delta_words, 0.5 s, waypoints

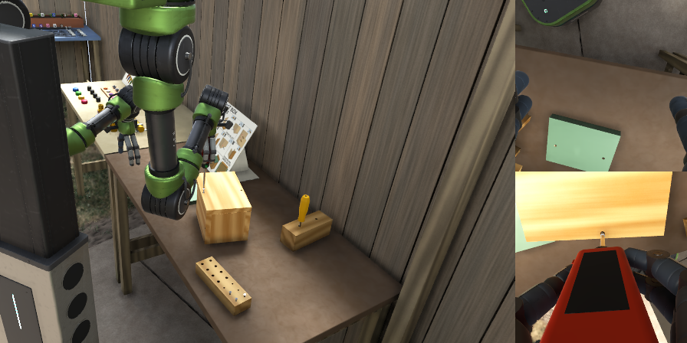R -106 643 1244, 2 100 1, 33 0 -95, 35, tips 0 -25 144, 12 26 145, -12 27 146. L -405 736 1368, 5 99 -12, -59 13 80, 125, tips 0 72 146, 12 -70 147, -12 -70 147. Base. Camera 1781, 5 48 88, 99 -11 0

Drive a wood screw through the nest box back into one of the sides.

R down 14 near 1 tipaway 0 close 15t500540477i500465485m500466485 L right 1 away 1 tipaway 0 close 1t500500500i500500500m500500501 B500500500
